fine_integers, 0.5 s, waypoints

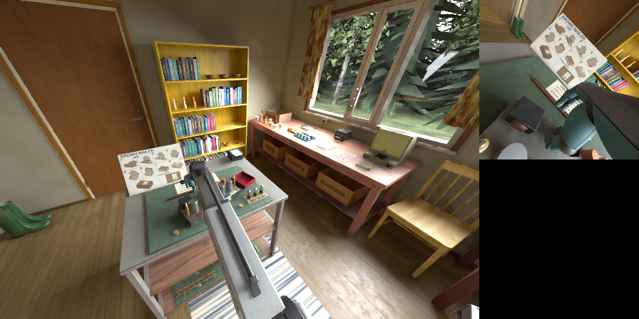R 768 -123 165, 1 -1 -100, 100 4 1, 53, tips 15 13 122, 24 81 123, 7 81 123, -9 32 79, -18 32 70. Base. Camera 24 114 797, 67 -54 -51, -63 -78 0
76791,-12295,16501,21663,22520,-64,5300,1511,1333,12202,2391,8127,12286,667,8139,12280,-884,3179,7869,-1777,3216,6991,0,0,0

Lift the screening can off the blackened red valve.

69107,-9414,17428,21192,23139,-74,5309,1506,1284,12196,2386,8102,12293,663,8144,12276,-891,3084,7721,-1754,3236,7055,6,1,3
